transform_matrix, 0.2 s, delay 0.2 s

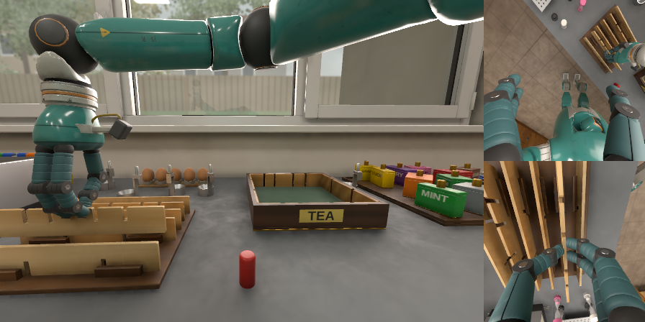R 525 -80 91, -6 6 -100, -72 68 9, 0, tips 0 -8 144, 12 8 146, -12 8 146. L 486 145 416, 0 0 -100, 0 -100 0, 126, tips 0 75 145, 12 -74 147, -12 -74 147. Base. Head -46 9. Camera 165 -67 203, 69 -71 -16, -72 -70 0
right matrix: -0.687 -0.724 -0.059 0.525 -0.726 0.685 0.062 -0.080 -0.004 0.085 -0.996 0.091; gripper: 0.000; thumb: 0.000 -0.008 0.144; index: 0.012 0.008 0.146; middle: -0.012 0.008 0.146
left matrix: 1.000 0.001 -0.002 0.486 0.001 -1.000 0.000 0.145 -0.002 0.000 -1.000 0.416; gripper: 0.126; thumb: 0.000 0.075 0.145; index: 0.012 -0.074 0.147; middle: -0.012 -0.074 0.147
base: 0.000 0.000 0.000
head: -0.801 0.161

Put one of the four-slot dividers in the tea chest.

right matrix: -0.687 -0.724 -0.061 0.511 -0.726 0.685 0.061 -0.114 -0.003 0.086 -0.996 0.169; thumb: 0.000 0.021 0.125; index: 0.012 -0.015 0.133; middle: -0.012 -0.016 0.133
